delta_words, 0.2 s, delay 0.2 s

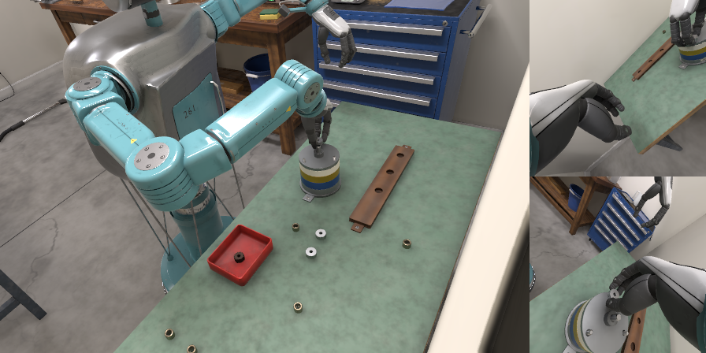R 53 502 689, 0 100 -1, 48 1 88, 15, tips 15 32 124, 24 62 126, 6 62 126. L 132 436 955, 0 100 0, -80 0 61, 30, tips 15 -24 125, 23 -70 126, 6 -69 125. Base. Camera 606, -9 65 75, 99 14 0

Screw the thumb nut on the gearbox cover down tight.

R right 0 tipaway 1 cw 46 tipright 1 close 15t501511497i499493498m500493498 L right 0 tipaway 0 open 1t500500500i500500500m500500500 B500500500
